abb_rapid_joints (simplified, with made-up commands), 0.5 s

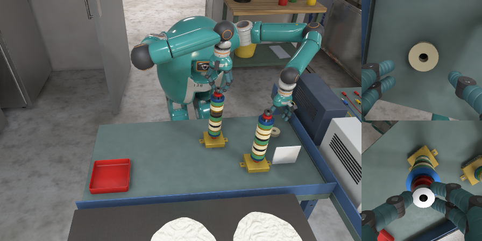R joints 118 53 -62 105 -68 104 -139, 412 -73 299, 0 -1 -100, 75 66 -1, 20, tips 0 -18 145, 12 18 146, -12 19 146. L joints 105 73 -92 112 -85 73 -30, 461 228 84, 0 0 -100, 1 -100 0, 68, tips 0 43 145, 12 -42 147, -12 -42 147. Torso joints 438. Base. Camera 1254 -534 913, -73 26 -64, 34 94 -1
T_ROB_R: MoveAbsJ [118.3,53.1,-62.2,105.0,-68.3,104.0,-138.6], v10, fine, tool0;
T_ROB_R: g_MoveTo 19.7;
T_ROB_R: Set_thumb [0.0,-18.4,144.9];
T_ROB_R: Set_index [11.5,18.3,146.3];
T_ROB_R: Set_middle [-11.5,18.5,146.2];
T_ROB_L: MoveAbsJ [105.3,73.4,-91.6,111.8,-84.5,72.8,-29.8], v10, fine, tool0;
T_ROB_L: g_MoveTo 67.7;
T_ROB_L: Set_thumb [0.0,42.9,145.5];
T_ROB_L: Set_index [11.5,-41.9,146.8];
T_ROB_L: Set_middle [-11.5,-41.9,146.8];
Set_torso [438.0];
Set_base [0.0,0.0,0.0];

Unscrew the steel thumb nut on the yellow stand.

T_ROB_R: MoveAbsJ [118.4,53.1,-62.1,104.7,-68.0,104.2,-138.8], v10, fine, tool0;
T_ROB_R: g_MoveTo 23.4;
T_ROB_R: Set_thumb [0.0,-20.9,145.1];
T_ROB_R: Set_index [11.5,20.8,146.7];
T_ROB_R: Set_middle [-11.5,21.0,146.5];
T_ROB_L: MoveAbsJ [105.2,73.4,-91.6,111.8,-84.5,72.8,-29.8], v10, fine, tool0;
T_ROB_L: g_MoveTo 67.9;
T_ROB_L: Set_thumb [0.0,42.9,145.4];
T_ROB_L: Set_index [11.5,-42.2,146.9];
T_ROB_L: Set_middle [-11.5,-42.2,146.9];
